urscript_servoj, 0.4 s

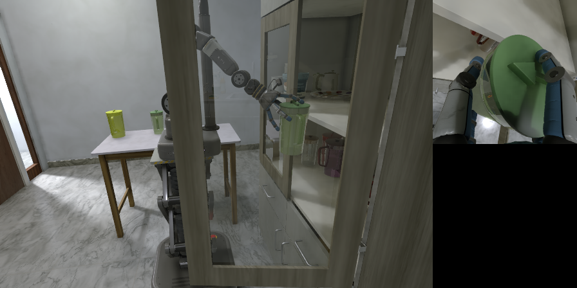R joints -62 10 126 -4 -10 94, 243 428 451, 37 73 -58, 89 -46 -1, 95, tips 0 -46 131, 59 0 127, 0 63 126, -73 0 123. Torso joints 279. Camera 1089 66 661, -94 9 -34, 11 99 -5
servoj([-1.0851, 0.1778, 2.1909, -0.0656, -0.1801, 1.6376])
rq_move(62)
set_thumb([0.000, -0.046, 0.131])
set_index([0.059, 0.000, 0.127])
set_middle([0.000, 0.063, 0.126])
set_ring([-0.073, 0.000, 0.123])
set_torso([0.279])

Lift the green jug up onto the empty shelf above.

servoj([-1.0887, 0.0038, 1.9685, 0.0075, 0.2179, 1.5727])
rq_move(91)
set_thumb([0.000, -0.032, 0.131])
set_index([0.053, 0.000, 0.128])
set_middle([0.000, 0.046, 0.128])
set_ring([-0.071, 0.000, 0.124])
